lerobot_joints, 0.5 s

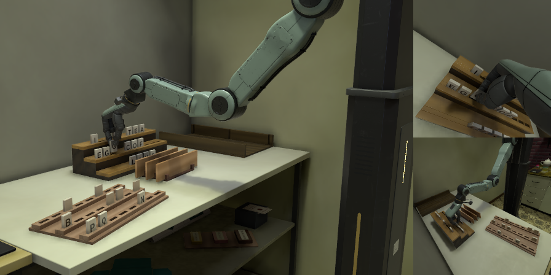R joints -6 35 69 -5 -64 7, 818 78 116, 5 0 -100, 100 -2 5, 0, tips 20 45 148, 22 68 150, 8 53 78, -14 51 69. Torso joints 647. Base. Camera -456 1198 477, 59 -78 -20, -80 -60 1
{"j1.pos": -5.8, "j2.pos": 35.3, "j3.pos": 68.9, "j4.pos": -4.8, "j5.pos": -64.4, "j6.pos": 7.4, "grip.pos": 0, "thumb_x.pos": 19.7, "thumb_y.pos": 45.1, "thumb_z.pos": 147.9, "index_x.pos": 21.7, "index_y.pos": 68.0, "index_z.pos": 150.0, "middle_x.pos": 8.2, "middle_y.pos": 53.1, "middle_z.pos": 78.4, "ring_x.pos": -13.9, "ring_y.pos": 50.7, "ring_z.pos": 69.0, "t1.pos": 646.9, "forward.pos": 0.0, "left.pos": 0.0, "turn_left.pos": 0.0}

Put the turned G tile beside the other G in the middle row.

{"j1.pos": -5.8, "j2.pos": 32.8, "j3.pos": 70.2, "j4.pos": -5.1, "j5.pos": -60.2, "j6.pos": 7.2, "grip.pos": 0, "thumb_x.pos": 20.6, "thumb_y.pos": 50.3, "thumb_z.pos": 146.3, "index_x.pos": 22.5, "index_y.pos": 63.1, "index_z.pos": 148.6, "middle_x.pos": 8.2, "middle_y.pos": 53.1, "middle_z.pos": 78.3, "ring_x.pos": -13.9, "ring_y.pos": 50.3, "ring_z.pos": 69.3, "t1.pos": 646.9, "forward.pos": 0.0, "left.pos": 0.0, "turn_left.pos": 0.0}
